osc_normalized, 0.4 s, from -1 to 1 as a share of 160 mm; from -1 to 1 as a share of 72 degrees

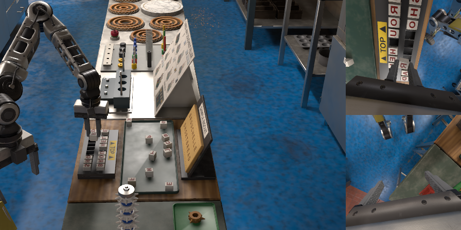R 404 -3 230, 0 0 -100, 0 100 0, 110. L 204 444 73, 0 1 -100, -83 -56 -1, 25. Base. Camera 1329 -547 1020, -53 68 -51, 78 62 2

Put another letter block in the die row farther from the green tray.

[0.000, 0.000, 0.000, 0.000, 0.000, 0.000, -1.00, -0.046, -0.041, -0.021, -0.001, -0.001, 0.074, 1.00, 0.000, 0.000, 0.000]
